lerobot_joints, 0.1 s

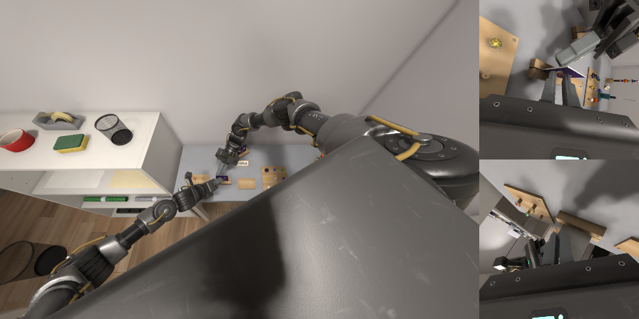R joints 60 24 -108 59 -38 44 -35, 456 -116 55, -35 73 -59, -39 -69 -61, 4. L joints 32 17 -82 86 -12 -20 -87, 423 -94 57, 28 -75 -59, -37 -65 66, 12. Torso joints 910. Base. Head -30 60. Camera 108 -34 789, 43 -25 -87, -50 -87 0
{"right_j1.pos": 59.8, "right_j2.pos": 23.7, "right_j3.pos": -108.5, "right_j4.pos": 58.6, "right_j5.pos": -37.7, "right_j6.pos": 43.9, "right_j7.pos": -34.6, "right_grip.pos": 4, "left_j1.pos": 32.1, "left_j2.pos": 16.8, "left_j3.pos": -82.4, "left_j4.pos": 86.2, "left_j5.pos": -12.0, "left_j6.pos": -20.3, "left_j7.pos": -87.1, "left_grip.pos": 11, "t1.pos": 910.1, "forward.pos": 0.0, "left.pos": 0.0, "turn_left.pos": 0.0, "pan.pos": -30.0, "tilt.pos": 59.9}

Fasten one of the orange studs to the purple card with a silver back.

{"right_j1.pos": 59.6, "right_j2.pos": 24.0, "right_j3.pos": -108.2, "right_j4.pos": 59.4, "right_j5.pos": -37.6, "right_j6.pos": 43.2, "right_j7.pos": -34.4, "right_grip.pos": 0, "left_j1.pos": 32.1, "left_j2.pos": 16.7, "left_j3.pos": -82.4, "left_j4.pos": 86.2, "left_j5.pos": -12.0, "left_j6.pos": -20.2, "left_j7.pos": -87.1, "left_grip.pos": 0, "t1.pos": 910.1, "forward.pos": 0.1, "left.pos": 0.0, "turn_left.pos": 0.0, "pan.pos": -30.0, "tilt.pos": 59.9}
